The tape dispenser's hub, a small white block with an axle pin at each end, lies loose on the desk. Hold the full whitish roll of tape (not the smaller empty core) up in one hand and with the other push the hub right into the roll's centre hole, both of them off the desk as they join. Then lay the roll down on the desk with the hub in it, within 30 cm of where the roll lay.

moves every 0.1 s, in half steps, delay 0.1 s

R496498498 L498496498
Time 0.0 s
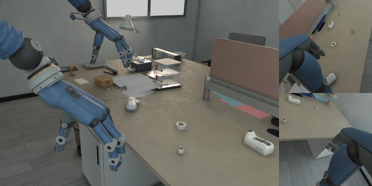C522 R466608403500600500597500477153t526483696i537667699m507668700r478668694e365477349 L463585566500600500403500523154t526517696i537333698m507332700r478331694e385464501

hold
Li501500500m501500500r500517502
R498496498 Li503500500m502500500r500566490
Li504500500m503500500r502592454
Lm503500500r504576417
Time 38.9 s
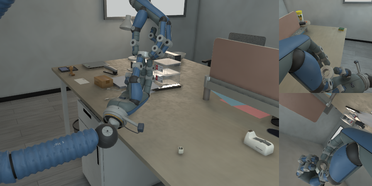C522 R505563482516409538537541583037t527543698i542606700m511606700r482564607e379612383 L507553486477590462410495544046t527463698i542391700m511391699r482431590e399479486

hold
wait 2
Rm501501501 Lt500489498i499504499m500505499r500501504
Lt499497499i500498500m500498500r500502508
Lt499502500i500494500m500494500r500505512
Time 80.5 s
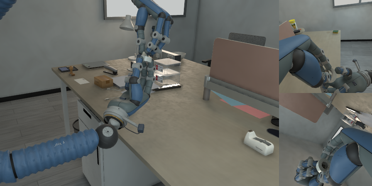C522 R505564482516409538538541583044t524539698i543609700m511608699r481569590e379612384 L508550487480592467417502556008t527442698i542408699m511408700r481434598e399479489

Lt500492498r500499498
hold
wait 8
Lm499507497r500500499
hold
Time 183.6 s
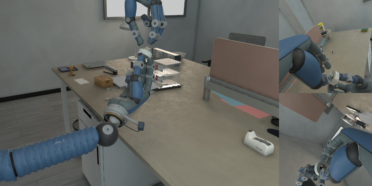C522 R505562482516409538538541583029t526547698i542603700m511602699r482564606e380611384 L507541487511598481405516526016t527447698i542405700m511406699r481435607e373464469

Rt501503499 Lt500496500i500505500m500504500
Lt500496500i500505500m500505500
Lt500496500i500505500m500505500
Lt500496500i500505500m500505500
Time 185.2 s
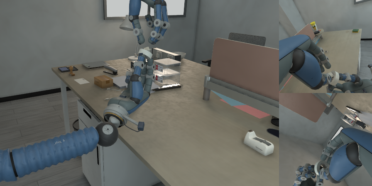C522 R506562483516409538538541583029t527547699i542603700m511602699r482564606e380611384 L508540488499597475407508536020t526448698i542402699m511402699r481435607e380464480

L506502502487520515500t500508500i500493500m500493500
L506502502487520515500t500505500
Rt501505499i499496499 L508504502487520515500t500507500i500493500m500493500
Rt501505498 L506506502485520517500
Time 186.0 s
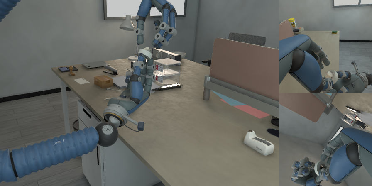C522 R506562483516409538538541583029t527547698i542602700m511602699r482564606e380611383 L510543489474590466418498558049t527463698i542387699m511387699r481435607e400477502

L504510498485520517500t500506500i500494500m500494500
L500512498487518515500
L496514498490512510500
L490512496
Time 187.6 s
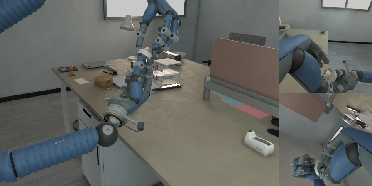C522 R505562482516409538538541583029t526547698i541602700m511603700r482564606e380612383 L510546488460584462427495568063t526469698i542380699m511381699r481435607e413493514

hold
hold
Rm499499499
Ri500496499
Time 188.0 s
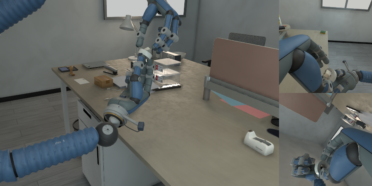C522 R505562482516409538538541583029t526547698i541602699m511603700r482564606e380612383 L510546488460584462427495568063t526469698i542380699m511381699r481435607e413493514

Rt502507498
hold
L496500494500500502500i500501500m500501500
L496508490501500512500
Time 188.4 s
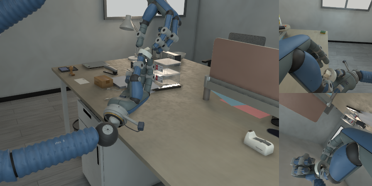C522 R505562483516409538538541583028t526548698i542602699m511602699r482564606e380612383 L510546488460584462427495568063t526469698i542380699m511381699r481435607e413493514

L493518486503502518500
Rm501500500 L491526486503502522500
Ri499495500 L487526485503502520500t500499500
L483524485t500496500i500501500m500502500r500500498
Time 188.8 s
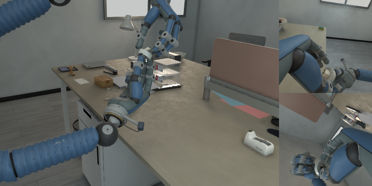C522 R505562483516409538538541583029t526548698i542602699m511602699r482564606e380612383 L510549487452580464428487568062t526469698i542381699m511381699r481435607e417500515

L477520487i500504500m500503500r500500499
Rm500500501 L477516489t500498500i500501500m500501500
Ri499494498 L482510491m500501500r500500501
Lt500499500i500499500
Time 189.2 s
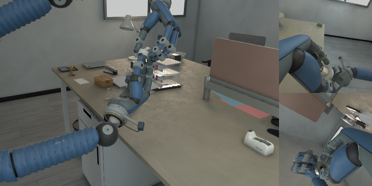C522 R505562482516409538538541583029t526548698i542603701m512602700r482564606e380612383 L508552485448578464429484569057t527466698i542383699m511384699r481435606e418502514

Lt500496500i500502500m500502500r500500498
Rm499500499 Lt500501500i500499500m501500500r500500501
Lt500498500i500501500m500502500r500500499
Lt500495499i500503500m500503499r500500496
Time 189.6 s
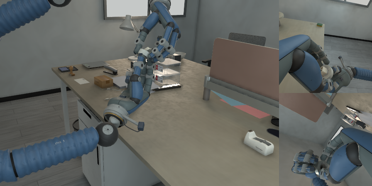C522 R505562483516409538538541583029t526548698i542602700m511602699r482564606e380612383 L508553485448578465429484569055t527465698i542383699m511385699r481435606e418501513

Ri499494498 Lt500493499m500504499
Lt500494499i500503499r500500495
Lt500494500i500502500m500503500r500500495
Rt501507498 Lr500499495
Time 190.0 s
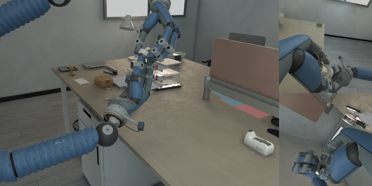C522 R505562482516409538538541583029t527547698i542602700m511602699r482564606e380612383 L508553485448578465429484569048t527461697i542387699m511387699r482435600e417501513

Lt500495499i500502500r500499496
Lt500493499i500503500m500505499r500499496
Lr500499496
Lr500499496
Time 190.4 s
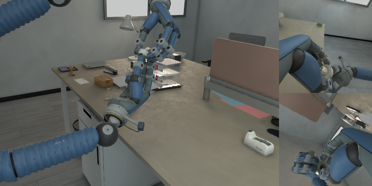C522 R505562482516409538538541583029t527547698i542602699m511602699r482564606e380612383 L508553485448578465429484569047t527461698i542388699m511388699r481434594e417501513

Rt501508498 Lr500498497
Lr500498498
hold
hold
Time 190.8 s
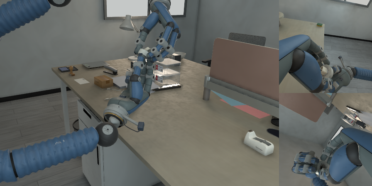C522 R505562482516409538538541583029t527547698i542602699m511602699r482564606e380612383 L508553485448578465429484569047t527461698i542389699m511388699r481432590e417501513

Rt501505498i500498499m501503500
Rt501498498i500505499m501509500
Rt501497499i499506500
Rt500495500i499507500
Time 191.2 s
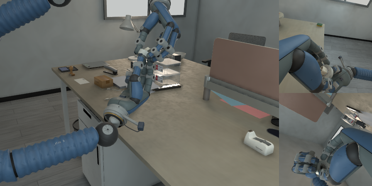C522 R505562483516409538538541583034t527546696i542605699m511608699r482564606e380612383 L508553485448578465429484569047t527461698i542389700m511388699r481431590e417501513

Rt500495501i500505501 L492496496
Rt499495501
hold
hold
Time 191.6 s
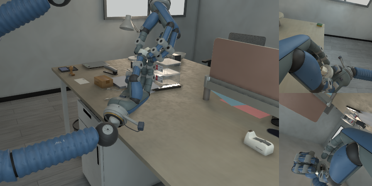C522 R505562483516409538538541583045t527540697i541611700m512611699r482564606e380612383 L508553485448578465429484569047t527461698i542389700m511388699r481431590e417500513

hold
hold
hold
hold
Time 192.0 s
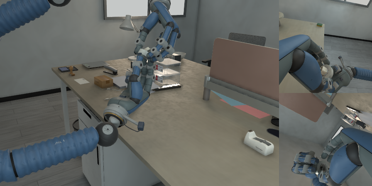C522 R505562483516409538538541583045t526539698i541611700m512611699r482564606e380612383 L508553485448578465429484569047t527461698i542389700m511388699r481431590e417500512

L494494498
L494490500
L494484500504498498500
L492480500506494494500
L490476498512488489500
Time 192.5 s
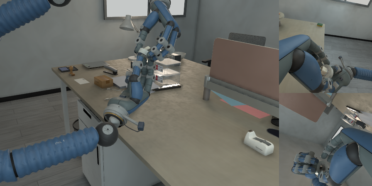C522 R505562483516409538538541583045t526539698i541611700m512611699r482564606e380612383 L508552485449578465429484568047t527461698i542389700m511388699r481431590e417501513

L488476497515484485500
L486474495521482481500
L486474497525480477500e445430433
L486472497527478475500
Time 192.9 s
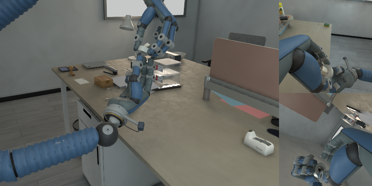C522 R505562482516409538538541583045t526539698i541611700m512611699r482564606e380612384 L507549485459585467421485560047t527461698i542389700m511388699r481431590e410488505

L484472499529476475500
L484472497531474474500
L484474497531474474500
L484474495531476474500t500492499i499503500m500505499
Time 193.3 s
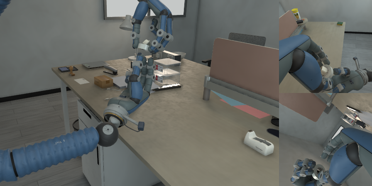C522 R505562483516409538538541583045t526539698i541611700m512611699r482564606e380611384 L506546486476594475411489545047t526461698i542389700m511387700r481431590e396475490

R496496496 L484474495529476477500
L486476495527478479500m500506499e442486421
L488478495525480481500i500504499m500507498e447486440
L488478495521484483500t501492498e454488456
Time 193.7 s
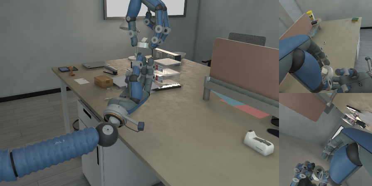C522 R505562482516409537538541583045t526539698i541611700m512611699r482564606e380611384 L505543486492599488405496531046t526460698i541389700m511388700r481431590e382469473

L488478497517486485500e464494464
L490484496512492489500e483500477
Le502506490
L496494498
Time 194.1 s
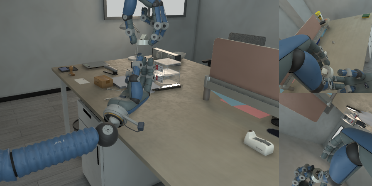C522 R505562482516409538538541583045t526539698i541611700m512611699r482564606e380611384 L504540486501600497403501523046t527461698i542390700m511388700r481431590e372466465

hold
L498496498
hold
hold
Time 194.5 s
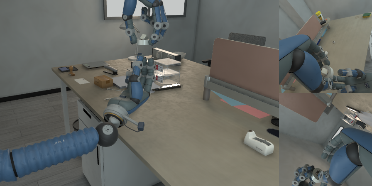C522 R505562482516409538538541583045t526539698i541611700m512611699r482564606e380611384 L505540486501600497403501523046t527461698i542390700m511388700r481431590e371466465

hold
hold
hold
hold
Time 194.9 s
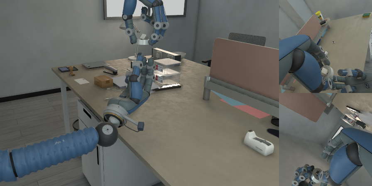C522 R505562482516409538538541583045t526539698i541611700m512611699r482564606e380611384 L505540486501600497403501523046t527461698i542390700m511388700r481431590e371466465

hold
hold
hold
hold
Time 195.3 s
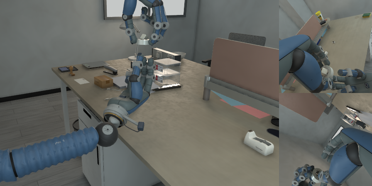C522 R505562482516409538538541583045t526539698i541611700m512611699r482564606e380611384 L505540486501600497403501523046t527461698i542390700m511388700r481431590e371466465

hold
hold
hold
R509506488498504502500 Lt500491499
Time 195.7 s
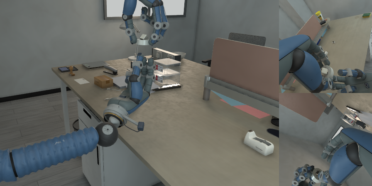C522 R505562482516409538538541583045t526539698i541611700m512611699r482564606e380611384 L505540486501600497403501523046t527461698i542390700m511388699r481431590e371466465

R525516479496510502500
R540528466494514504500
R546530464492516504500
R542528466492516506500
